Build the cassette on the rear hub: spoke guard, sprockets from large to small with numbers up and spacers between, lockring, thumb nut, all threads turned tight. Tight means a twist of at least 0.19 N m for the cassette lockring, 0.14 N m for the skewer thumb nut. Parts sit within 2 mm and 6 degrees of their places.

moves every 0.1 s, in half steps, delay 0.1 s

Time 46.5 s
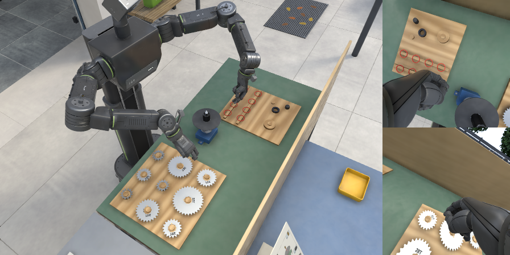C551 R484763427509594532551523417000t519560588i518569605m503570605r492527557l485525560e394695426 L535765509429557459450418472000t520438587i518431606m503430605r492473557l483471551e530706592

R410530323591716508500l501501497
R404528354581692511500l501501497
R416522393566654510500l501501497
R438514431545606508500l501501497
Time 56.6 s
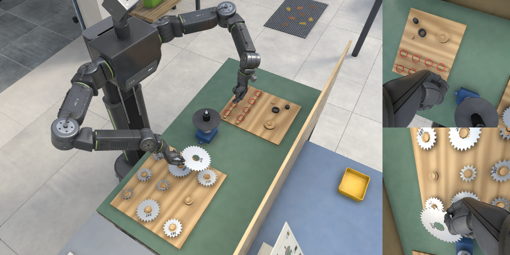C551 R481771440596524513477597489000t518555592i517565606m503565606r492527557l483528551e377713423 L535765509429557459450418472000t520438587i518431606m503430605r492473557l483471551e530706592

R518426631501526477500
R519434628501526477500
R520446626502522478500e603526506
R521464620502516483500e616524513
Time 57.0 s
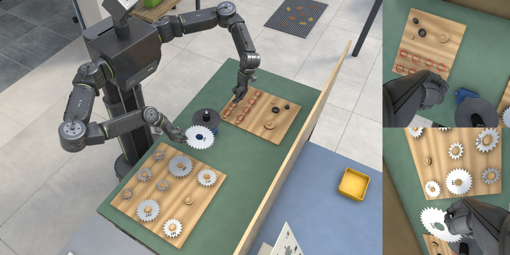C551 R484760460599513499487599492000t518555592i517565606m503565606r492527557l483528551e388717423 L535765509429557459450418472000t520438587i518431606m503430605r492473557l483471551e530706592

R521480616
R523494610
R521504607e622510537
R519510599e617490542
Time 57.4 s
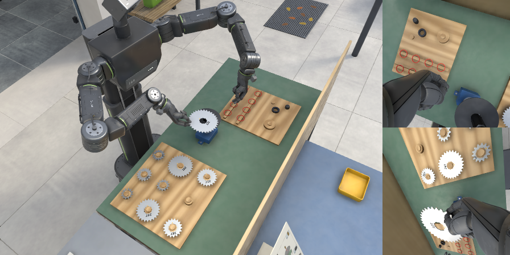C551 R488757478599508494492599493000t518555592i517565606m503565606r492527557l483528551e407721427 L535765509429557459450418472000t520438587i518431606m503430605r492473557l483471551e530706592

R518516588e611470547
R512524564e584468539
R505534538e557474531
R500540516e536476521
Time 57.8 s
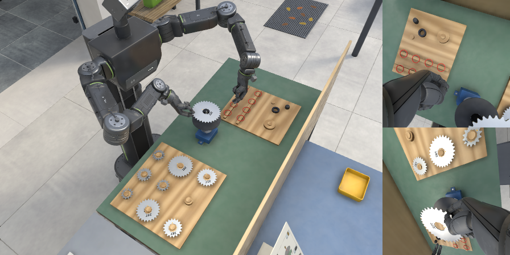C551 R491760491600507494492599493000t518555592i517565606m503565606r492527557l483528551e423717433 L535765509429557459450418472000t520438587i518431606m503430605r492473557l483471551e530706592

R498538505e525478514
R496528502
hold
hold
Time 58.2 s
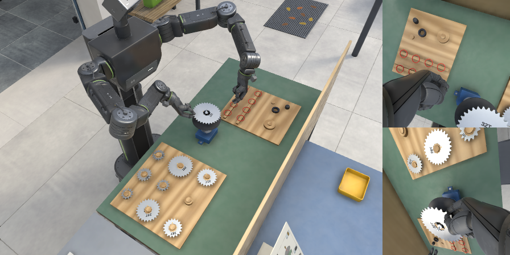C551 R492766492600507494492599493000t518555592i517565606m503565606r492527557l483528551e426715435 L535765509429557459450418472000t520438587i518431606m503430605r492473557l483471551e530706592

hold
hold
hold
hold
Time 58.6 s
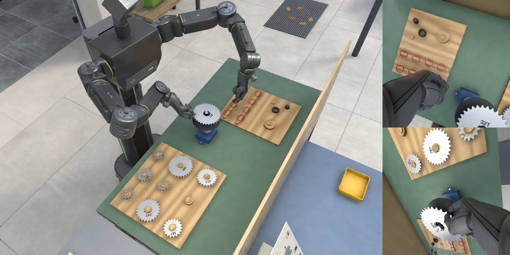C551 R492767492600508494492599493000t518555592i517565606m503565606r492527557l483528551e426714435 L535765509429557459450418472000t520438587i518431606m503430605r492473557l483471551e530706592

R496498497
hold
hold
hold
